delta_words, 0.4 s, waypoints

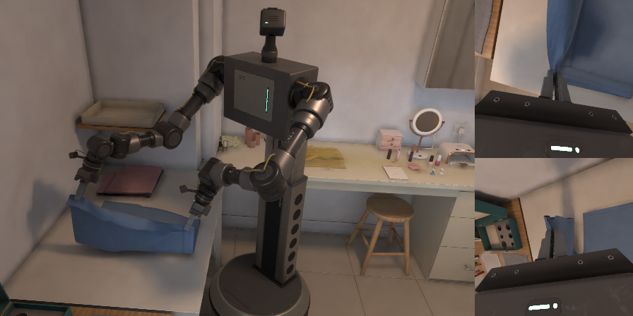R -574 801 1203, -40 87 -28, 1 32 95, 4. L -166 906 1171, -45 86 -23, 3 27 96, 6. Base. Camera 1062, 1 46 89, 100 -3 0

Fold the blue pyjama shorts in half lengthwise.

R down 4 away 56 tipnear 1 cw 1 tipleft 3 close 4 L left 1 up 4 away 36 tipnear 4 cw 1 tipleft 1 close 1 B500500500
